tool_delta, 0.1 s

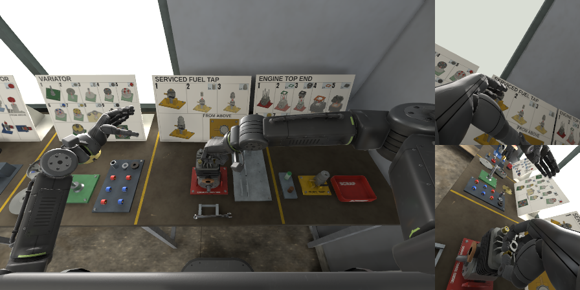R -9 491 302, 0 100 0, -91 0 41, 0, tips 14 31 90, 21 46 92, 5 37 59, -8 34 54, -17 34 48. L -255 378 377, 90 22 38, 35 17 -92, 81, tips 13 10 103, 18 -89 104, 3 -89 105, -11 -90 102, -24 -88 86. Base. Head 0 53. Camera 677, 0 80 60, 100 0 0

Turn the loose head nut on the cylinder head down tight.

R499500500500500500500t504507496i497493496m500500500r500500499l500500500 L500500500 B500500500
